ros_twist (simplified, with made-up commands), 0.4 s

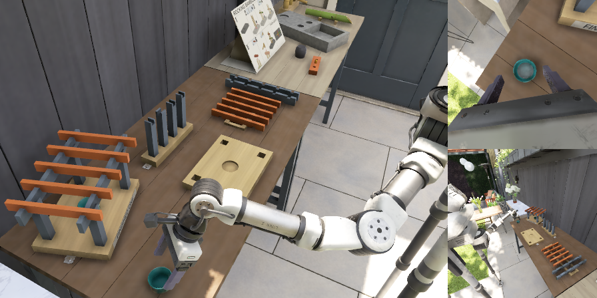R 648 620 74, 24 38 -89, 83 -55 -1, 82. Camera 304 932 828, 41 -64 -65, -82 -57 4

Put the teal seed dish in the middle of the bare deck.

twist: {linear: {x: 0.001, y: 0.001, z: -0.011}, angular: {x: 0.00, y: 0.00, z: 0.00}}
gripper: {position: 0.082}
